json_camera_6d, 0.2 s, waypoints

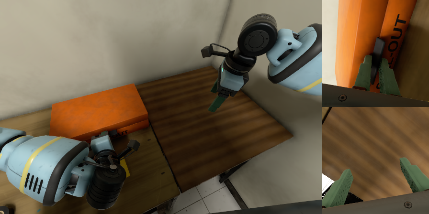R 174 -29 473, -16 61 78, 30 -72 63, 80. L -192 105 502, -35 -32 88, 17 90 39, 14. Base. Head -6 49. Camera 1305, 0 -66 -75
{"right": {"position": [0.174, -0.029, 0.473], "rotation": [-0.941, -0.334, 0.063, 0.297, -0.719, 0.628], "gripper": 0.080}, "left": {"position": [-0.192, 0.105, 0.502], "rotation": [0.922, -0.286, 0.261, 0.170, 0.904, 0.391], "gripper": 0.014}, "base": [0.000, 0.000, 0.000], "head": [-0.099, 0.850]}

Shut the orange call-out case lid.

{"right": {"position": [0.174, -0.029, 0.473], "rotation": [-0.941, -0.334, 0.063, 0.297, -0.719, 0.628], "gripper": 0.080}, "left": {"position": [-0.188, 0.109, 0.491], "rotation": [0.922, -0.290, 0.256, 0.185, 0.912, 0.365], "gripper": 0.014}, "base": [0.000, 0.000, 0.000], "head": [-0.100, 0.849]}
